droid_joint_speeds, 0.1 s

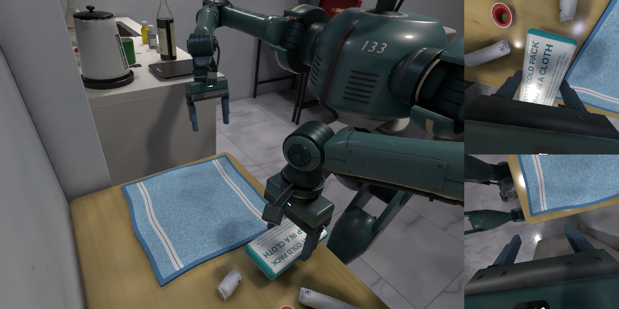R joints 112 69 -115 130 -79 69 -32, 343 -217 101, 1 25 -97, 100 -3 0, 87. L joints 100 47 -110 119 -89 76 -103, 385 177 55, -1 0 -100, 10 -99 -1, 76. Torso joints 325. Base. Camera 661 395 475, -44 -69 -57, -85 52 4

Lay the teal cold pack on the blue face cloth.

[0.01, -0.01, 0.01, 0.01, 0.00, 0.01, 0.02, 0.57, -0.05, -0.51, 0.17, -0.36, 0.18, 0.02, 1.18, 0.37, -0.001, 0.000, 0.000, 0.00]
